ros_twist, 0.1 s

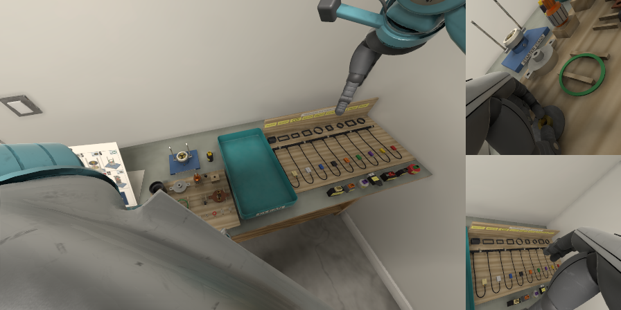R 458 22 577, 0 0 -100, 100 0 0, 96, tips 15 -12 123, 21 106 124, 4 106 125. L 144 454 8, 2 0 -100, -89 -46 -2, 6, tips 18 -32 106, 18 -61 108, 6 -43 68. Base. Camera 75 41 782, 51 33 -79, 55 -84 0

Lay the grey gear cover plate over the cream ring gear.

right_twist: {linear: {x: 0.000, y: 0.000, z: 0.000}, angular: {x: 0.00, y: 0.00, z: 0.00}}
right_gripper: {position: 0.096}
right_thumb: {thumb_x: 0.000, thumb_y: 0.000, thumb_z: 0.000}
right_index: {index_x: 0.000, index_y: 0.000, index_z: 0.000}
right_middle: {middle_x: 0.000, middle_y: 0.000, middle_z: 0.000}
left_twist: {linear: {x: 0.001, y: -0.001, z: 0.018}, angular: {x: 0.00, y: 0.00, z: 0.00}}
left_gripper: {position: 0.002}
left_thumb: {thumb_x: 0.000, thumb_y: 0.000, thumb_z: 0.000}
left_index: {index_x: 0.000, index_y: 0.000, index_z: 0.000}
left_middle: {middle_x: 0.000, middle_y: 0.000, middle_z: 0.000}
cmd_vel: {linear: {x: 0.000, y: 0.000}, angular: {z: 0.00}}
